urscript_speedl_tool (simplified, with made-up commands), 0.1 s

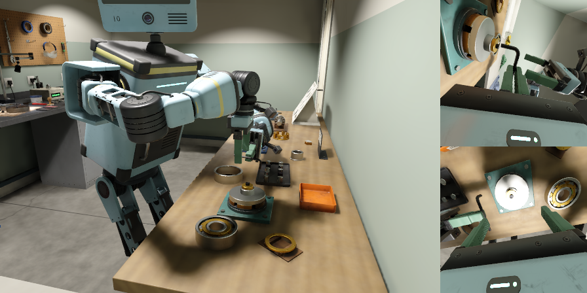R 69 290 872, 1 100 1, -26 1 -97, 110. L 98 330 954, -29 12 -95, 5 -99 -14, 6. Base. Camera 478, 0 30 96, 100 0 0

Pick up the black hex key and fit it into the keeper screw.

right: speedl(in_tool([0.000, 0.000, 0.000, 0.00, 0.00, 0.00]), a=5)
right: rq_move(0)
left: speedl(in_tool([-0.054, 0.018, 0.132, -0.34, 0.12, -0.25]), a=5)
left: rq_move(255)
set_base([0.000, 0.000, 0.00])
